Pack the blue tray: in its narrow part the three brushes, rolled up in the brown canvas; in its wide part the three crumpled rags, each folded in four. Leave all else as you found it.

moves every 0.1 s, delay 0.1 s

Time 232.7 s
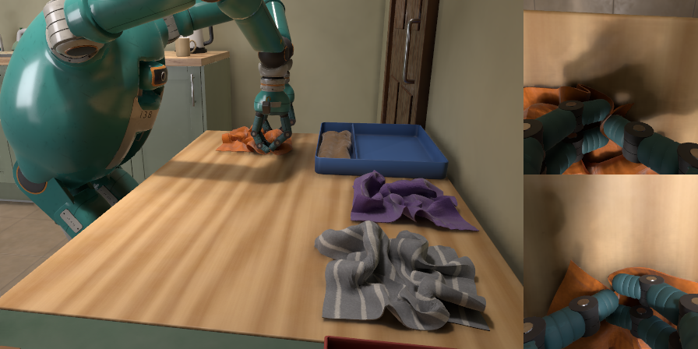C519 R505580521498600500402498517000t500497640i512509644m488501641e476483465 L509581560497600500598503483000t500504639i512492643m488492643e498485624

Rt500509496i500487495m500497499 L499501500500500499500t500485492i500515493m500515493
Rt500506497i500489496m500498500 Lt500486493i500515494m500514494
Rt500508496i500488495m500497499 Lt500484491i500517492m500517492
Rt500517490i500480491m500489495 Lt500481489i500519491m500519491
Rt500520487i500478489m500487493 Lt500480488i500520490m500520490
Ri500477489m500487493
Rt500520487m500487493 Li500521489
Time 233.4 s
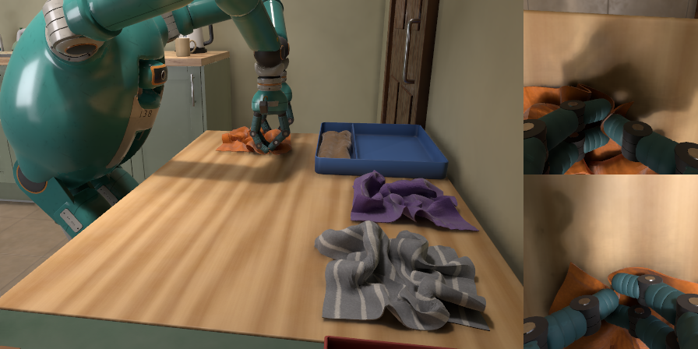C519 R504580521500600500402500517000t500497641i512509645m488500642e476482465 L509580560500600500599500483000t500503641i512492645m488492645e498484624

Lt500479487m500520489
Rt500521487i500477488
hold
hold
Rt500521486m500487493
Ri500476488
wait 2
R499499500 L500497500
R499495499 L500494500
R499493499 L500492500
R499492499m500487492 L500491500
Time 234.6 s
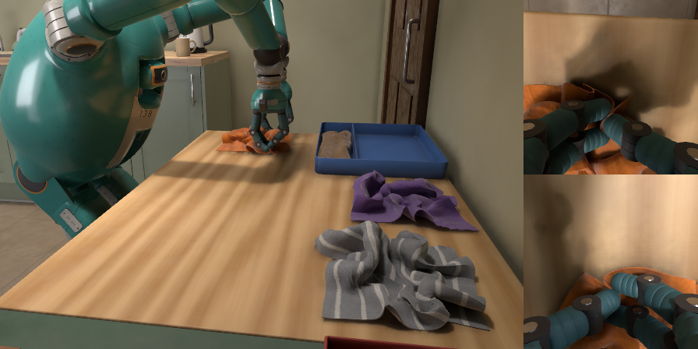C519 R504578521500600500402500517000t500498641i512509646m488499642e476481464 L509579560500600500599500483000t500503641i512492645m488492645e498484625

R499491498 L500490500
R499489498 L500490500
R499489498 L499489500
R499488498 L499489500500500499500
R498488497499500499500 L500488500
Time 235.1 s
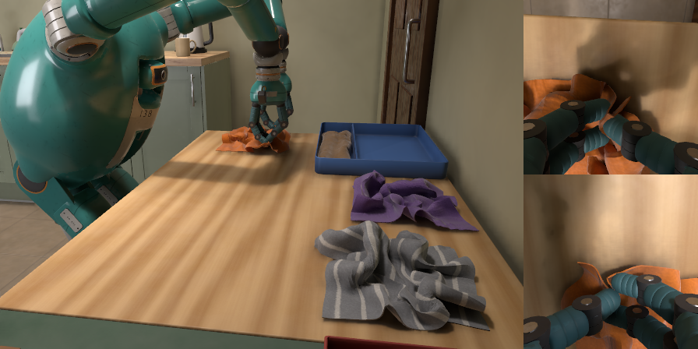C519 R503573520500600500402500517000t500498641i512509646m488499642e474479462 L508573560500600500599500483000t500503641i512492645m488492645e497481626

R498488496 L500487500500500499500
R498487496500500498500 L499487500500500498500
R498486496500500498500e492487495 L498487500500500498500
R497486495499500498500 L499486500499500498500e495490503
R497486495499500497500 L499485501499500497500
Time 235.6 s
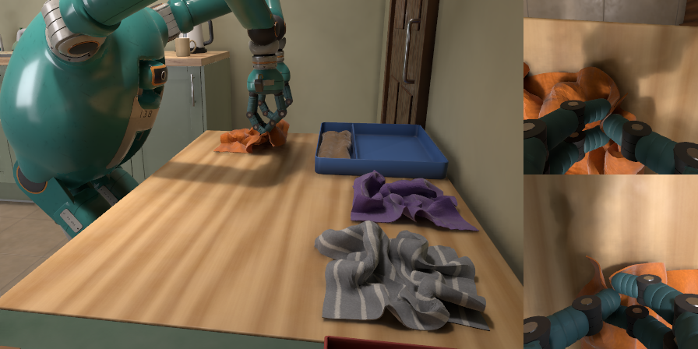C519 R502566518503600499402504517000t500498641i512509646m488499642e471474460 L508566560503600500598497483000t500503641i512492645m488492645e495478628

R497484494499500497500 L499484500499500496500
R497484493500500497500 L498485500500500496500
R496484493499500496500 L498484500500500496500
R496483493499500495500 L499483500499500496500
R496483493499500495500 L499482500499500496500
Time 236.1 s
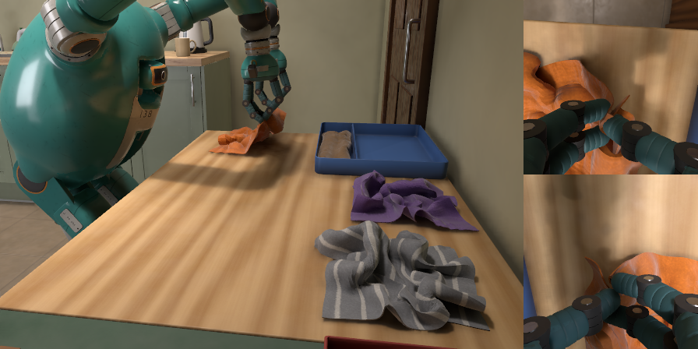C519 R500558514510599498402510517000t500498641i512509646m488499642e466468456 L508558561510599498598489483000t500503641i512492645m488492645e492472630

R496482492499500495500 L498482500499500495500
R496481491499500495500 L498481500499500494500
R496481491499500495500e484487491 L498480501499500494500e491487504
R496480491499500494500e483486491 L498480501499500494500
R495479491499500494500 L498480500499500494500
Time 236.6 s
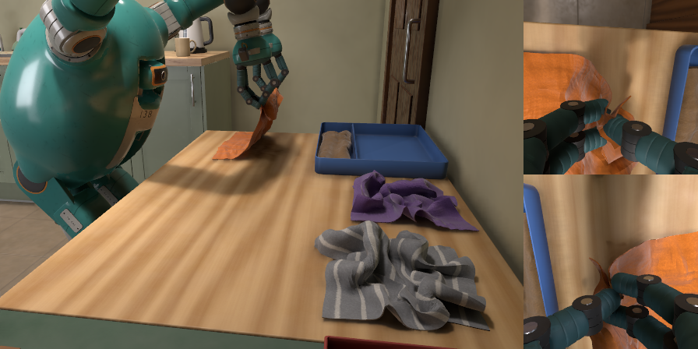C519 R499548510520598497404520517000t500498641i512509646m488499642e459462451 L507547561520598496596479483000t500503641i512492645m488492645e488467633

R495479490499500494500e485495486 L498479500499500494500
R495481490499500494500e487501484 L498480500499500494500
R497488493e492502490 L498487500
R499496498499500499500e498501497
hold
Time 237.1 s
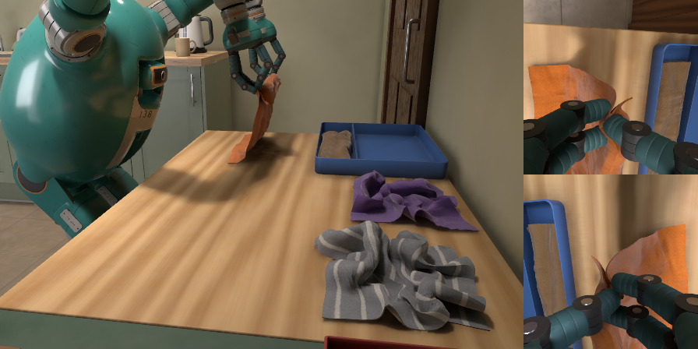C519 R496539505529596495406529516000t500498641i512509646m488499642e451459444 L506538561529595495594470484000t500503641i512492645m488492645e484462636

hold
R500500500 L500500500
hold
hold
hold
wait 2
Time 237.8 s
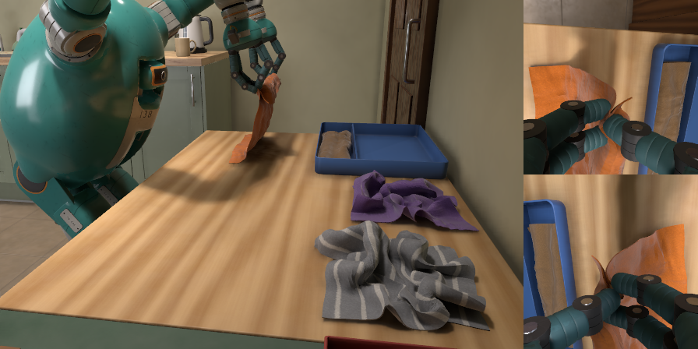C519 R497539506529596495406530516000t500498641i512509646m488499642e451459444 L506538561529596495594471484000t500503641i512492645m488492645e484462636

hold
R509490494500500499500 L509490496500500499500
R517480489e495503492 L518480493
R519477487500500499500e496507490 L520477491500500499500
R518480488500500499500 L518480492500500498500
R516482489 L517482493
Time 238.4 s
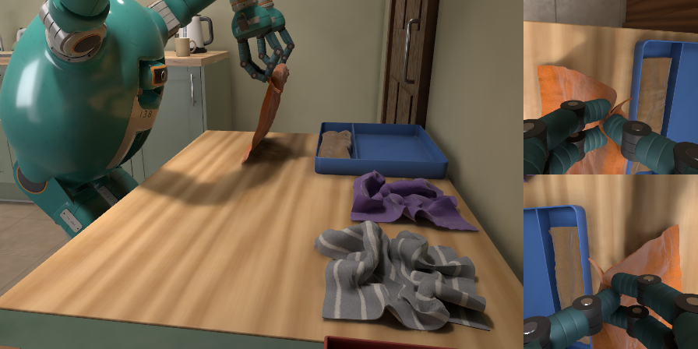C519 R503531501530595495406531516000t500498641i512509646m488499642e450461441 L513531558530595495594469484000t500503641i512492645m488492645e483461634

R515483490499500498500 L515483494
R513486491 L513485494499500499500
R512487492 L512487494499500498500
R510488492500500499500 L511489495
R509490492 L510490496e499495493
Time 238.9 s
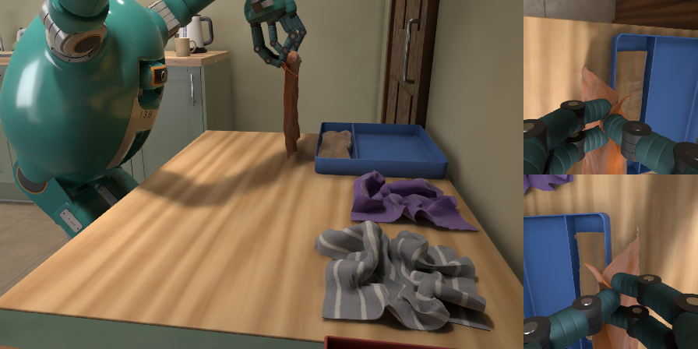C519 R511523496532595494407533516000t500498641i512509646m488499642e449461440 L521523555533594494593467484000t500503641i512492645m488492645e484459631

R508492493500500499500 L508492496500500499500
R507493495 L507493496
R505495496500501499500 L505495497500500499500
R504496497 L504496498
R502497498 L503497499
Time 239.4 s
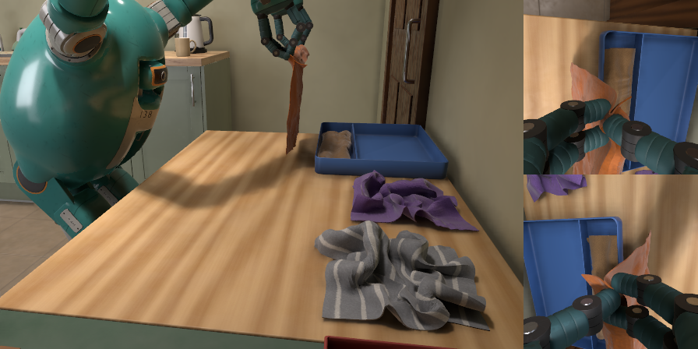C519 R514519493534594494407534517000t500499641i512509646m488499642e448461439 L524519553534594494593466484000t500503641i512492645m488492645e484458628

R501499499
R500501500 L499501500
R498504500 L498504500
R495507501 L496506501
R494509501 L494508501
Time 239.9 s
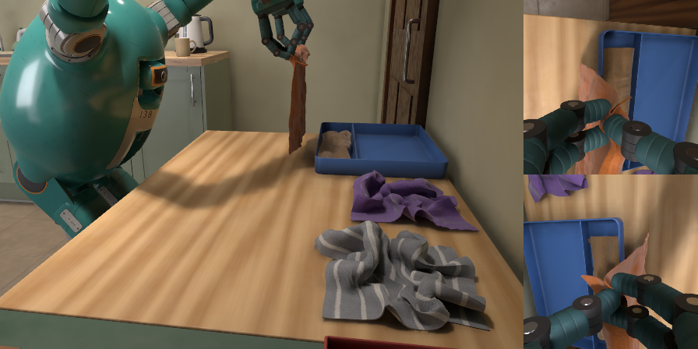C519 R514520493534594494408534517000t500499641i512509646m488499642e448461439 L524520553534594494593466484000t500503641i512492645m488492645e484458628

R493509501 L493509501
R492509501 L492510502
R491509501 L491510502
R490509502e497498498 L490509502500500501500
R488508502500500501500 L488508502
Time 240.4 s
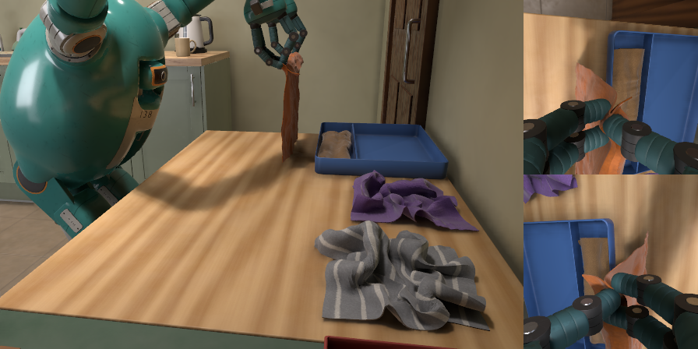C519 R510525494534594494408534516000t500499641i512509646m488499642e447462437 L520525553534594494593466484000t500503641i512492645m488492645e484459629

R486507502500500502500 L486508502500500502500
R485509503 L485509503
R484509503501499502500 L485508503501500502500
R484509503501499503500 L484509503501500502500
R485509502500500503500 L484510502500500503500
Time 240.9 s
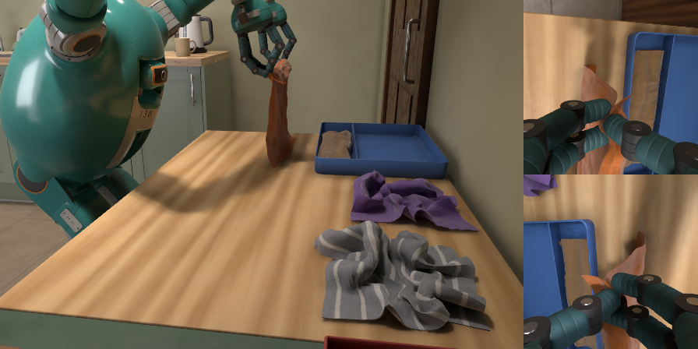C519 R502529495531595495406531516000t500499641i512509646m488499642e445462436 L512529555531595495594469484000t500503641i512492645m488492645e484459631

R485510502500500503500 L485510502500500503500e498499501
R485511503e498500499 L486510503
R485512503501500502500 L485511503501500502500
R485511503501500503500 L485512503501500503500
R485513502500500503500 L485513503500500503500
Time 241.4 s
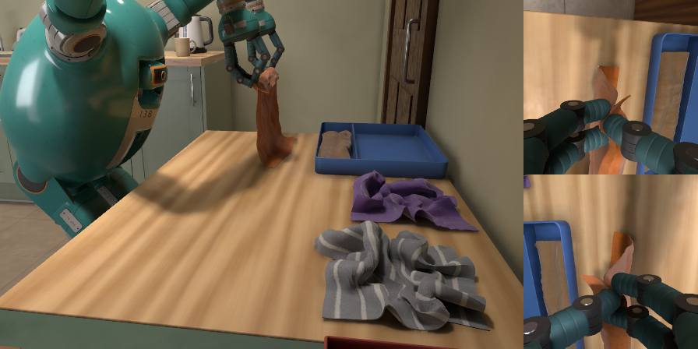C519 R494535496527596496405527516000t500499641i512509646m488499642e445463435 L504535556527596496595473484000t500503641i512492645m488492645e484459631

R485513502500500503500 L485513502500500502500
R484514502500500503500 L485513503501500503500
R485513503501500503500 L485514503501500503500
R485514503501500503500 L485514502500500503500
R484515502501500503500 L485515502500500503500
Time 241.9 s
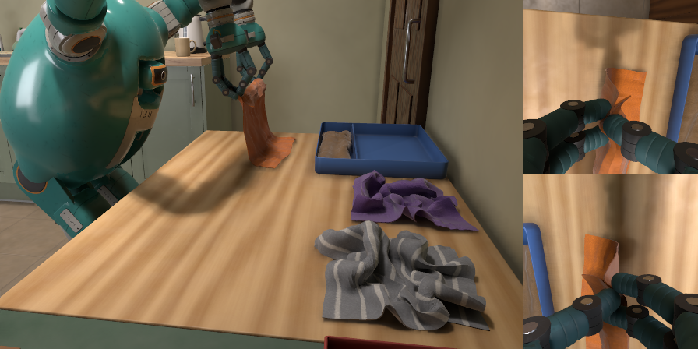C519 R485542498522597496404522516000t500499641i512509646m488499642e445465434 L496542558522597496596477483000t500503641i512492645m488492645e485461631

R484515502500500503500e502501501 L485515503501500503500
R485515503500500503500 L484515503501500503500
R484516503501500503500 L484516503500500504500e503502496
R484517503501500504500 L484517503500500504500
R484517503501500504500 L484517503501500503500
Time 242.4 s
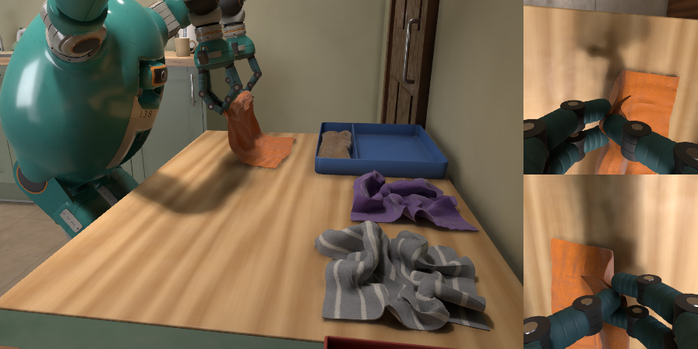C519 R477550499517599497403517517000t500499641i512509646m488499642e447467434 L487550559516599497597484483000t500503641i512492645m488492645e487463629

R485517502500500504500e506501505 L485517503501500503500
R488513502e503492508 L488513502500500503500
R492509502500500502500e501486509 L492509501500500502500
R492508505501499502500e501477518 L494506501
R490510507501498503500e500456540 L494507501500500502500
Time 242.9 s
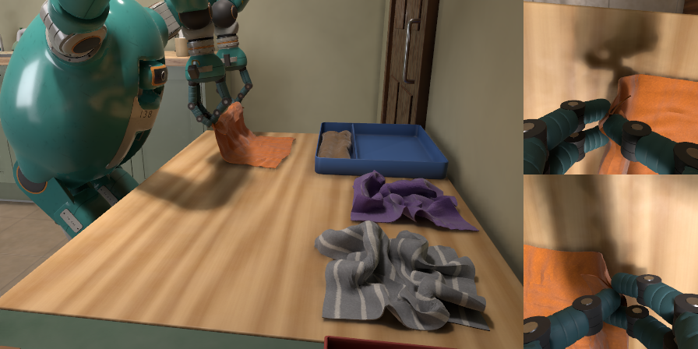C519 R470558501511599498402511517000t500498641i512509646m488499642e449465437 L481557560512599498598488483000t500503641i512492645m488492645e490466627

R493507501500500502500e491440558 L494507502
R499501494499502500500e487453547 L495505502500500501500
Re491480520
R501500497
hold
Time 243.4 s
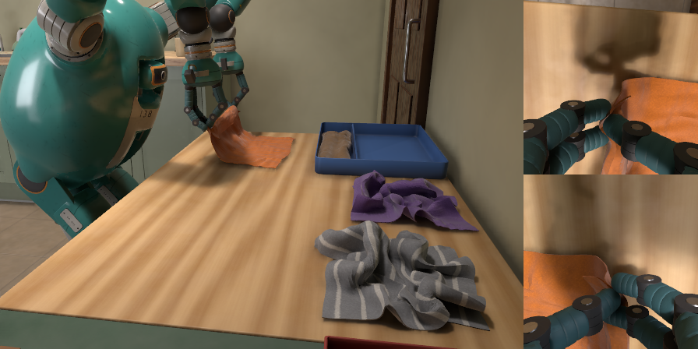C519 R468560501510600498402510517000t500498641i512509646m488499642e446444457 L478560561510599498598490483000t500503641i512492645m488492645e491467626

hold
hold
hold
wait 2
R505502499500500497500 L507502498500500497500
R510503498499500494500e505504498 L513503497499500495500
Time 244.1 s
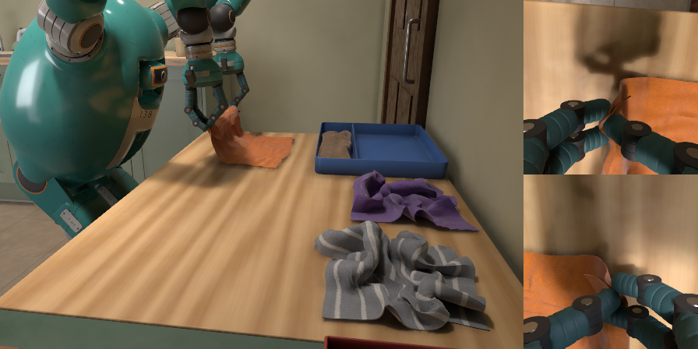C519 R468560501509600498402510517000t500498641i512509646m488499642e446444457 L478560561510599498598490483000t500503641i512492645m488492645e491467626

R512504497499500494500e507509493 L515504496499500494500
R513504497499500494500e507511491 L516504496499500494500
R513505496499500493500e506511493 L515505496499500493500
R513504497499500493500e506509496 L515505496499500493500
R513504497499500493500 L515504496499500493500
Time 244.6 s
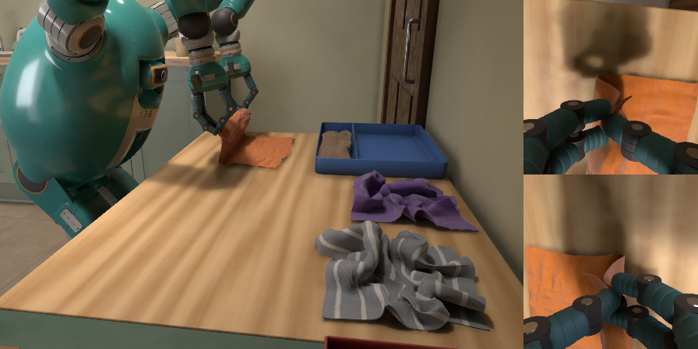C519 R475562499521598496404521517000t500499641i512509646m488499642e449448454 L486562558521598497596479484000t500503641i512492645m488492645e492468624

R513505497499500493500 L515504496499500493500
R512506497499500493500 L515505496499500493500
R513505497499500493500 L515505496498500493500
R514505497498500492500 L516505496498500492500
R515506497498500491500 L517506496498500491500
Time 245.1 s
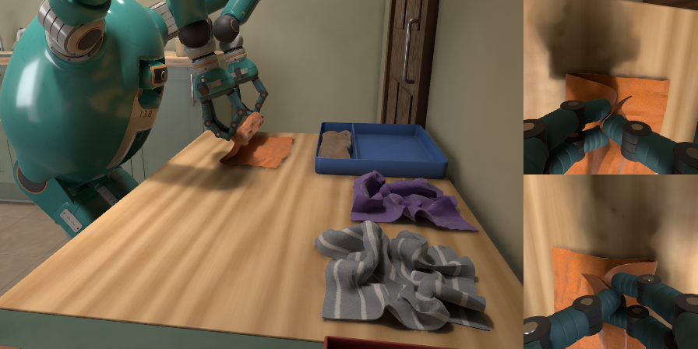C519 R482564497533594495407533516000t500499641i512509646m488499642e453452454 L495564556533594494593467484000t500503641i512492645m488492645e493470621

R516506496499500491500e509517492 L518506495498500490500
R516506496499500490500e510523487 L519506495498500490500
R516506496498500489500e511526486 L519506495499500490500
R516506497498500490500i500476487e511527488 L519506495499500490500
R515507497499500491500e509527488 L517507496498500491500
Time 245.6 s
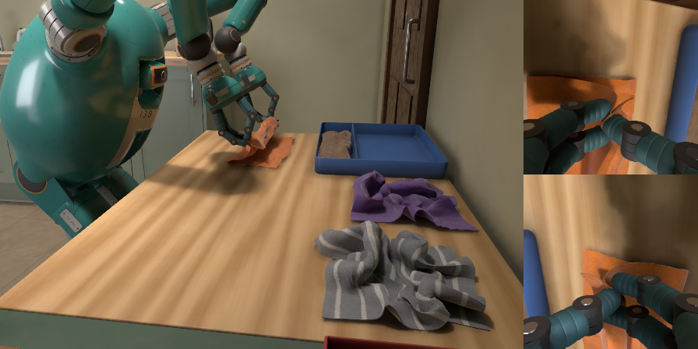C519 R491567495549587492414550515000t500499641i512509646m488499642e458462450 L505567554549587492586451485000t500503641i512492645m488492645e496475618

R513507497499500492500e507525488 L514507497498500492500
R509507498499500494500e506522491 L510506498499500494500
R505506499499500496500e505516494 L507506498499500496500
R502506499 L504506499
R501507500 L501507500500500499500
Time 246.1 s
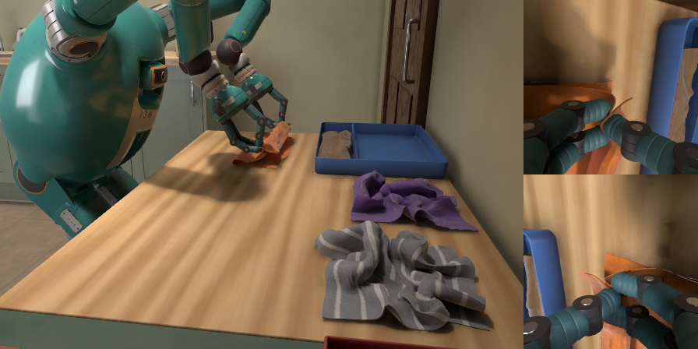C519 R497571494559580489421560514000t500499641i512509646m488499642e462474445 L512571552559580490579440487000t500503641i512492645m488492645e498480615

R500507500 L499507500
R499507500 L499508500
R499507500 L499507500e501501495
R499507500 L499507500e501501495
R499507500 L499507500e502506498
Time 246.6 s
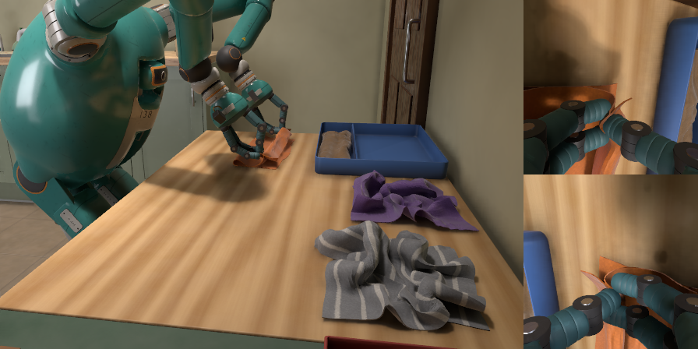C519 R497574494560580489422561514000t500499641i512509646m488499642e464478445 L512575552560579490578439487000t500503641i512492645m488492645e499482613

R498507500 L499507501e502507499
R499505501 L499505501
L499502500
R500500500
hold
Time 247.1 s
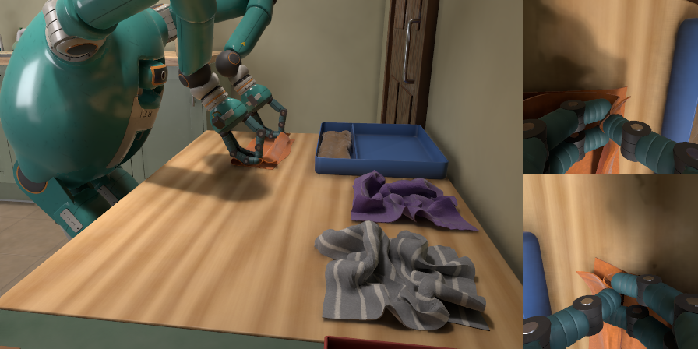C519 R497577494560580489422561514000t500499641i512509646m488499642e466480446 L511577552560579490578439487000t500503641i512492645m488492645e500484612

hold
hold
R497495500501500501500 L498494501500500502500
R494490501501500503500 L495489502501500503500
R493488501500500504500 L493488503501500504500
R494491500500500505500 L493491503501500505500
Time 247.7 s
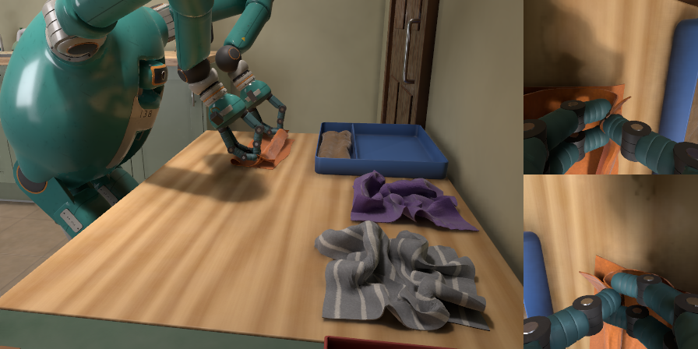C519 R495574494557581490420558514000t500499641i512509646m488499642e464478445 L510574553558581490580442486000t500503641i512492645m488492645e499482613

R494494500501500505500 L494494502501500505500
R495496501501500505500 L495496501501500505500
R494499501501500505500 L495499501501500505500
R495501501501500505500 L495502501501500506500
R495504500501500506500 L494505501501500506500
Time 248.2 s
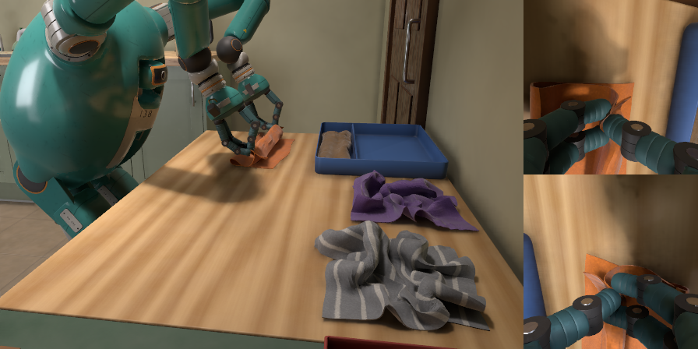C519 R492572494550586491415550515000t500499641i512509646m488499642e461473444 L507572554550586492585450485000t500503641i512492645m488492645e498478616

R495505500501500507500 L495506501501500506500
R495506500501500507500 L496506501501500507500
R497506500501500508500 L498506501501500508500
R500506499501500508500 L500506501501500508500
R501505499502500508500e498502498 L501505500502500509500
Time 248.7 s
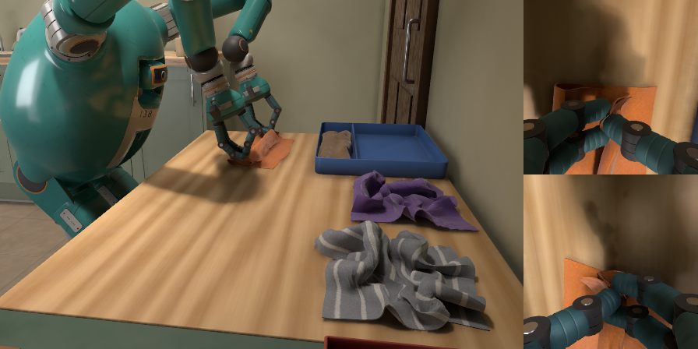C519 R489575495538592493409539516000t500499641i512509646m488499642e460472444 L504576554538592493591461484000t500503641i512492645m488492645e498478617

R501504500502500509500e498505495 L501504499502500509500
R501504499502500510500e498504495 L501504499501500510500
R502504499502500511500e500501500 L502504500502500511500
R502504500502500511500e502501503 L502504500502500511500
R503504499502500511500 L502504499502500511500
